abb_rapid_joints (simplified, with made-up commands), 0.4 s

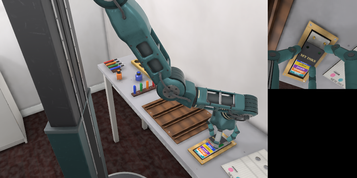R joints 6 22 58 33 -103 55, 457 19 33, 1 0 -100, 49 -87 1, 62, tips 0 -39 153, 35 20 153, -35 20 153. Torso joints 821. Base. Camera 151 -603 752, -5 81 -58, 100 2 -5
MoveAbsJ [6.0,21.8,57.8,32.6,-102.6,54.7], v10, fine, tool0;
g_MoveTo 62.5;
Set_thumb [0.0,-38.7,152.8];
Set_index [34.6,20.0,152.7];
Set_middle [-34.6,20.0,152.6];
Set_torso [820.6];
Set_base [0.0,0.0,0.0];

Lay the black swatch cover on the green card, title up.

MoveAbsJ [6.1,23.4,54.9,32.1,-102.1,54.3], v30, fine, tool0;
g_MoveTo 60.5;
Set_thumb [0.0,-38.0,152.4];
Set_index [33.4,19.5,152.2];
Set_middle [-33.6,19.3,152.1];
